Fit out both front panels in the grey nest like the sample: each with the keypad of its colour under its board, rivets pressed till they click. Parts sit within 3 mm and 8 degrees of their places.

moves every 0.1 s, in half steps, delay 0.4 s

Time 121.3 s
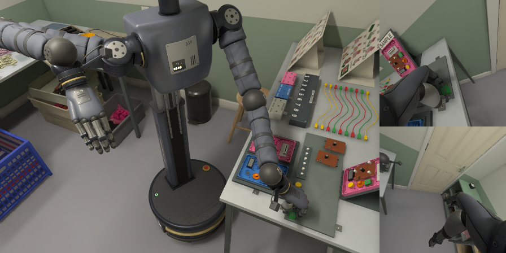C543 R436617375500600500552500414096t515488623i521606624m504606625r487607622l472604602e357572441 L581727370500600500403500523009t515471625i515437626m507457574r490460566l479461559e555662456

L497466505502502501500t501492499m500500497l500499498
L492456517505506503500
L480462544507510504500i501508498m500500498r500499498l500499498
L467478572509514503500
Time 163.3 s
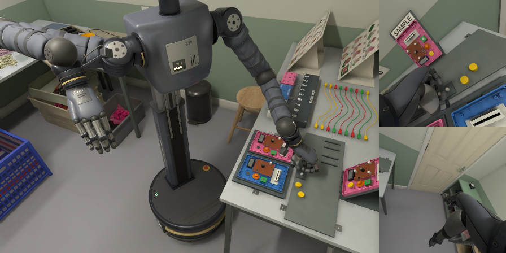C543 R436617375500600500552500414096t515488623i521606624m504606625r487607622l472604602e357572441 L604726416499600500411499545009t518470606i518436608m507457574r490460566l479460559e578670508

hold
hold
L500506500
L500514500502500499500
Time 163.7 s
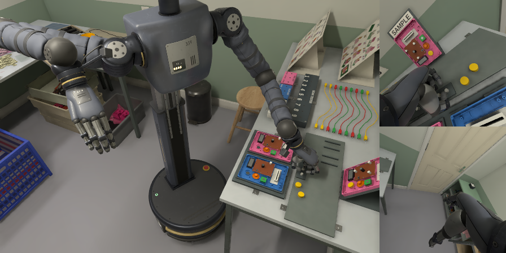C543 R436617375500600500552500414096t515488623i521606624m504606625r487607622l472604602e357572441 L604727416499600500411499545009t518470606i518436608m507457574r490460566l479460559e577670508

L498520501
L500522500
L500516500
L500508500
hold
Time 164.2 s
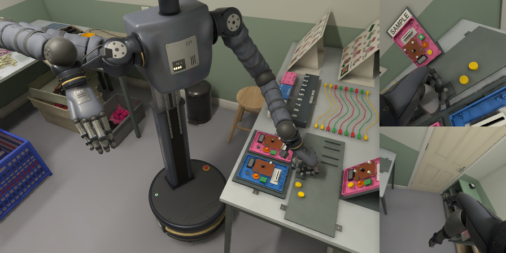C543 R436617375500600500552500414096t515488623i521606624m504606625r487607622l472604602e357572441 L604728416500600501411499545009t518470606i518436608m507457574r490460566l479460559e577670508

hold
Lt500496500i501504500
Lt500495500i501505500
hold
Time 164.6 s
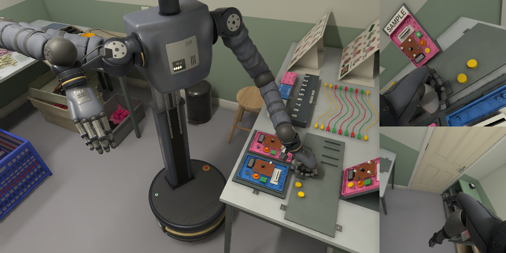C543 R436617375500600500552500414096t515488623i521606624m504606625r487607622l472604602e357572441 L604731416500600501411499545009t518470606i518436608m507457574r490460566l479460559e576671507

Li500505500
Lt500499500i500505500
Lt500498500i500505500
Lt500501499i500501499
Lt500498498i500502498m500500498r500500498l500500499
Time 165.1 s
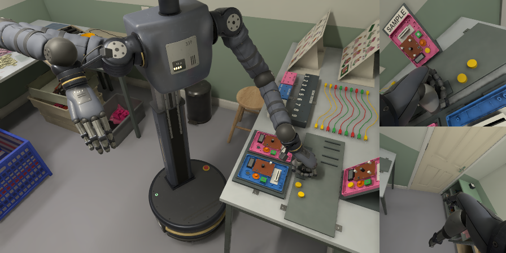C543 R436617375500600500552500414096t515488623i521606624m504606625r487607622l472604602e357572441 L604731416500600501411499545002t518466606i519441608m507457574r490460566l479460559e576671507

Lt501495497i501504497m500500497r500500497l500500497
Lm500500497
Lt501494498i501505498m500500497r500500497l501500498
L500492500m500500497r500500497l501499498
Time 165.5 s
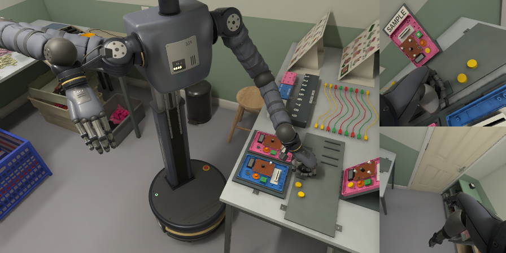C543 R436617375500600500552500414096t515488623i521606624m504606625r487607622l472604602e357572441 L604731416500600501411499545001t517466606i519444607m507456574r490460566l479460559e576671507

L498482501i501506498m500500497l501499498
L492464500500496500500m500500497r500500497l500500498
L480454502500492500500m500500497l500500498
L447462503500488500500m500500497r500499497l500500498e487508500
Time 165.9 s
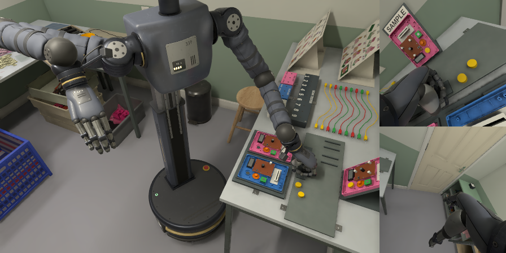C543 R436617375500600500552500414096t515488623i521606624m504606625r487607622l472604602e357572441 L604731416500600501411499545000t518464605i519444607m507456570r490460562l479460556e576671507

L412478505500486500500e469520495
L394490508500484500500m500499498l500499498e453528491
L392498509500484500500m500499498r500499498
L402506506502486499500
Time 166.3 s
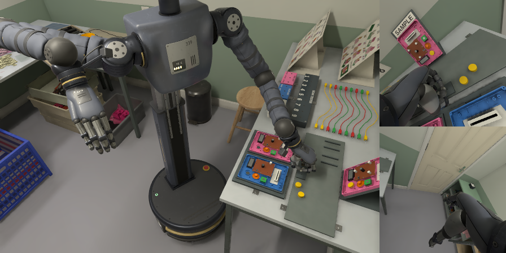C543 R436617375500600500552500414096t515488623i521606624m504606625r487607622l472604602e357572441 L598723416500600500408500540000t518464606i519444608m507456566r490460559l479460553e575671508

L416514504502488499500
L451518502500492500500r499498499
L484516503
L498510501
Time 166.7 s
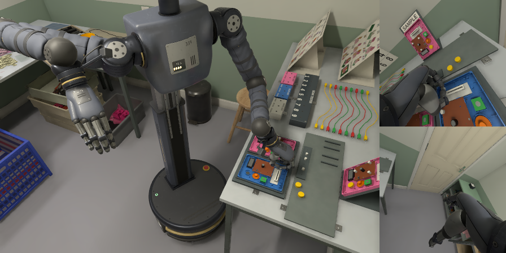C543 R436617375500600500552500414096t515488623i521606624m504606625r487607622l472604602e357572441 L576722418500600500404500529000t518464606i519444608m507455563r490458556l478459551e564678506

hold
hold
hold
hold
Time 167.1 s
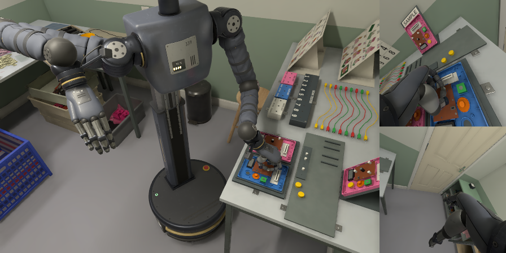C543 R436617375500600500552500414096t515488623i521606624m504606625r487607622l472604602e357572441 L569725419500600500403500526000t518465606i519444608m507455563r490457556l478459551e559679505

L502508501
L502516501501500502500
L501516502
L500512500
L500508500
L500504500
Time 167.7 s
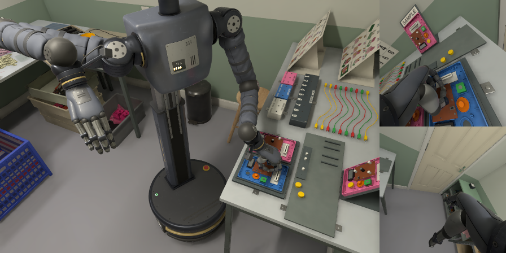C543 R436617375500600500552500414096t515488623i521606624m504606625r487607622l472604602e357572441 L569727419500600501403500526000t518465606i519444608m507455563r490457556l478459551e559680505

Li501506497
hold
L500500500
hold
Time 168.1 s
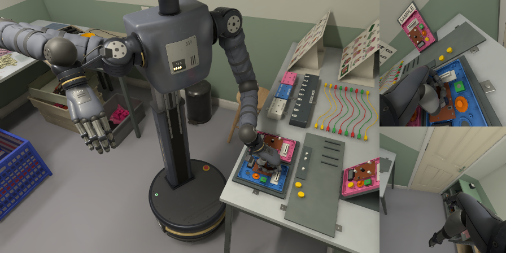C543 R436617375500600500552500414096t515488623i521606624m504606625r487607622l472604602e357572441 L569729419499600501403499526000t518465606i519445608m507455563r490457556l478459551e558680505

Lt500496498i501504497
Lt500499499i500502499
Lt500501500i500499500
Lt500502500i500498500
Lt500504501i500497500
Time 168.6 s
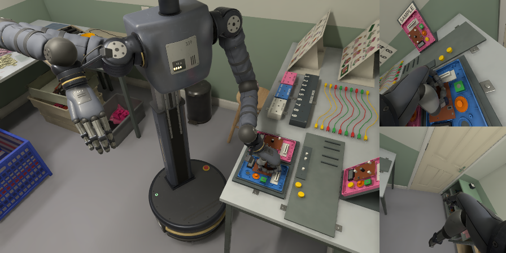C543 R436617375500600500552500414096t515488623i521606624m504606625r487607622l472604602e357572441 L569729419499600501403499526000t518465606i519445608m507455563r490457556l478459551e558680505

Lt500505501i499496500
Lt500505500i499493500m500501505r500502504l500500503
Lt500501500m500502507l500501503
Lm500502507r500502507l501502506
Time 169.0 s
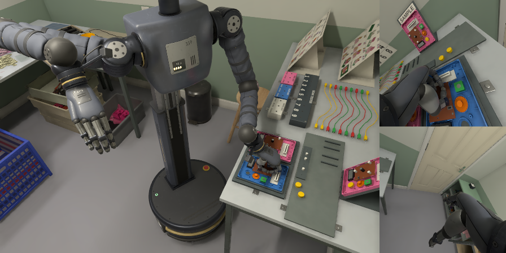C543 R436617375500600500552500414096t515488623i521606624m504606625r487607622l472604602e357572441 L569729419499600501403499526004t518467606i519443608m507455563r490457556l478459551e558680505

Li500499500m499500506r500500504l500501503
L500498500r500500504l500500503
L500490500m500499503l500500502
L502480501500502500500r500500502
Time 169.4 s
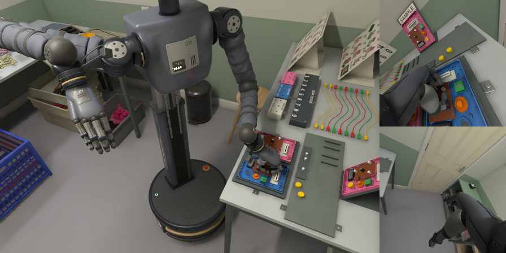C543 R436617375500600500552500414096t515488623i521606624m504606625r487607622l472604602e357572441 L569729419499600501403499526009t518471607i518436608m507457570r490459560l478460555e558680505

L513472502r500500502e520492503
L528470502500504500500l501500501
L554478505500510500500r500501501
L576488509500512500500
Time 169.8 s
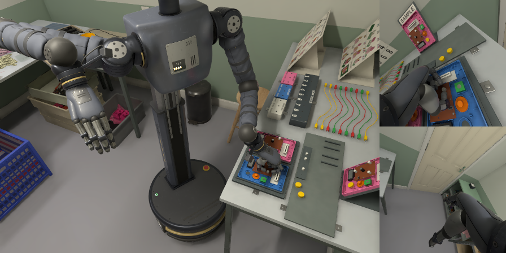C543 R436617375500600500552500414096t515488623i521606624m504606625r487607622l472604602e357572441 L569726419499600501404499526009t518470607i518436608m506457574r490459564l478460558e559680505

L588494509500514500500l500501501
L593500510500514500500
L595502510500514500500e553468524
L591504511500512500500e548468521
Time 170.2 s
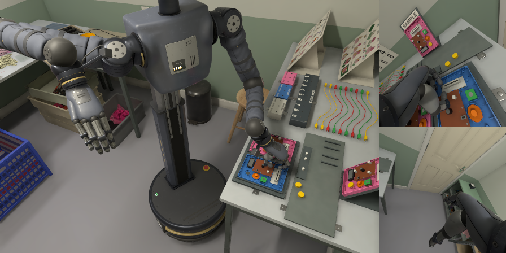C543 R436617375500600500552500414096t515488623i521606624m504606625r487607622l472604602e357572441 L578722420499600501405499531009t518470607i518436608m507457574r490459566l479460559e564677507

L575512507498510501500e532476516
L552524506498508501500e517486509
L526522505
L507514502
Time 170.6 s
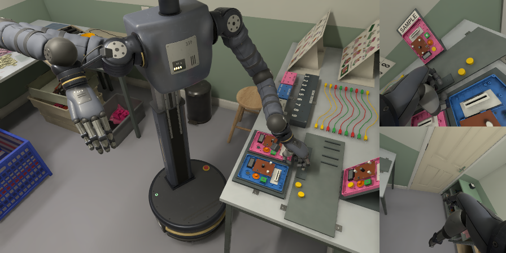C543 R436617375500600500552500414096t515488623i521606624m504606625r487607622l472604602e357572441 L598722422499600501409499541009t518470607i518436608m507457574r490460566l478461560e575671512

hold
hold
hold
L500500500
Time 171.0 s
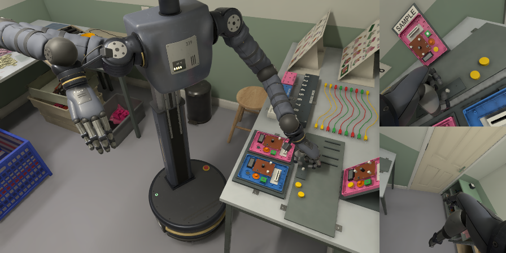C543 R436617375500600500552500414096t515488623i521606624m504606625r487607622l472604602e357572441 L608726423499600501411499545010t518470607i518436608m507457574r490460566l478461560e580668514

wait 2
L500506500
L500514500
L500520500
L500522500499500498500
L500516500
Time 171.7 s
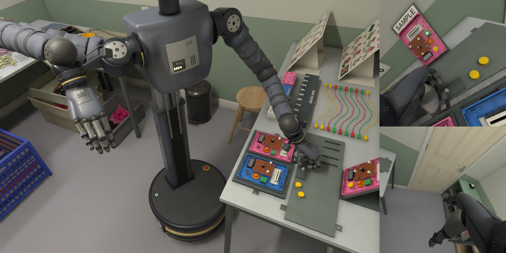C543 R436617375500600500552500414096t515488623i521606624m504606625r487607622l472604602e357572441 L607726422499600500411499545010t518470607i518436608m507457574r490460566l478461560e579668514

L500508500
hold
hold
Lt499496500i500504500
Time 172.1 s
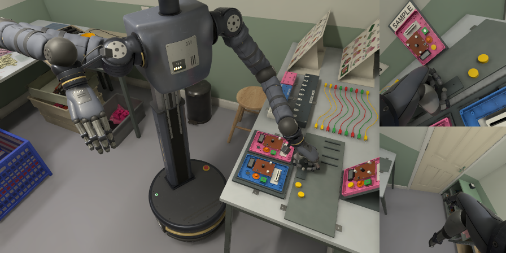C543 R436617375500600500552500414096t515488623i521606624m504606625r487607622l472604602e357572441 L607731422500600500411500545010t518470607i518436608m507457574r490460566l478461560e578669514

Lt499495500i500505500
Lt500496500i501505500
Li501505500
Lt500499500i500505500
Lt500498500i500505500
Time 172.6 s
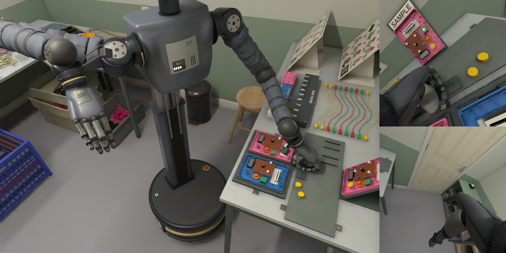C543 R436617375500600500552500414096t515488623i521606624m504606625r487607622l472604602e357572441 L607731422500600500411500545007t517468607i518438608m507457574r490460566l478461560e578669513

Lt500501499i500501499
Lt501499498i501502498m500500499r500500499l501499499
Lt501496497i501504497m500500497r500500497l501500497
Lt501494497i501505497l501500497
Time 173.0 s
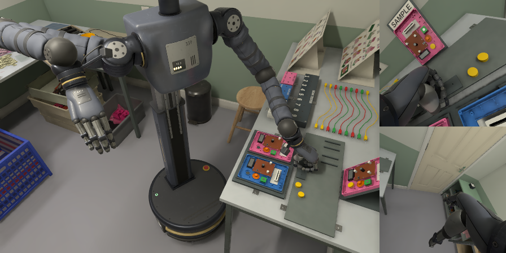C543 R436617375500600500552500414096t515488623i521606624m504606625r487607622l472604602e357572441 L607731422500600500411500545001t517466607i519443608m507457574r490460566l478461560e578669513

Lt500495498m500500497r500500497l501500497
L500492500t500494498i501505498m500500497r500500497l501499497
L498482501m500500497
L496468501500496500500i501506498m500500497r500500497l500500498
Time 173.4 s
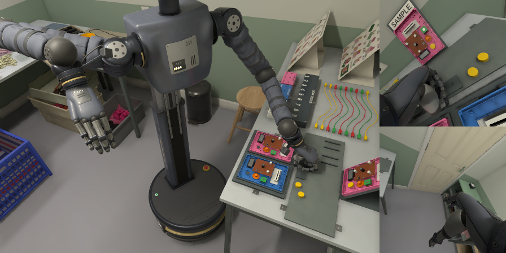C543 R436617375500600500552500414096t515488623i521606624m504606625r487607622l472604602e357572441 L607731422500600500411500545000t518465606i519444607m507456572r490460564l479461558e578669513

L488458503502490499500m500500497r500499497l500500498
L461460508500484500500
L431470512500480500500m500500497r500499498l500499498
L411484516500476500500e462526497
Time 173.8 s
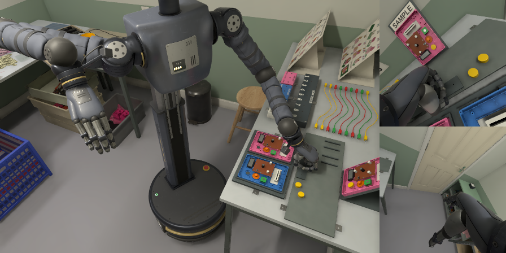C543 R436617375500600500552500414096t515488623i521606624m504606625r487607622l472604602e357572441 L607729422500600500410500545000t518465606i519445608m507456568r490460561l479460555e579669514

L405496518500474500500e454528493
L405500518502476501500m500499498r500499499l500499499
L403502518502476501500
L405502518500474500500
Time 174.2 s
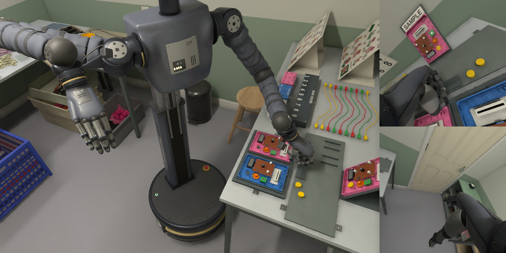C543 R436617375500600500552500414096t515488623i521606624m504606625r487607622l472604602e357572441 L597721424500600500405500533000t518465606i519445608m507456565r490459558l479460552e573672514

L407504517500476500500r499499499
L421510515500482500500
L441518511502488499500
L466520506502494501500e482506495
